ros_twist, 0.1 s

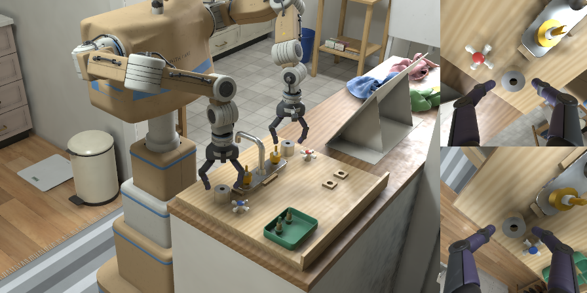R 433 -173 78, 0 0 -100, 71 71 0, 64, tips 0 -41 146, 0 40 147. L 435 166 78, 0 -1 -100, -71 -70 1, 64, tips 0 40 146, 0 -40 147. Base. Camera 1218 -1111 960, -55 65 -52, 76 65 0

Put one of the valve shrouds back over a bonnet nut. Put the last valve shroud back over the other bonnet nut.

right_twist: {linear: {x: 0.004, y: -0.004, z: -0.058}, angular: {x: 0.00, y: 0.00, z: 0.00}}
right_gripper: {position: 0.056}
right_thumb: {thumb_x: 0.000, thumb_y: 0.025, thumb_z: 0.000}
right_index: {index_x: 0.000, index_y: -0.031, index_z: 0.000}
left_twist: {linear: {x: 0.002, y: 0.009, z: -0.061}, angular: {x: 0.08, y: 0.01, z: 0.00}}
left_gripper: {position: 0.056}
left_thumb: {thumb_x: 0.000, thumb_y: -0.026, thumb_z: 0.000}
left_index: {index_x: 0.000, index_y: 0.031, index_z: 0.000}
cmd_vel: {linear: {x: 0.000, y: 0.000}, angular: {z: 0.00}}
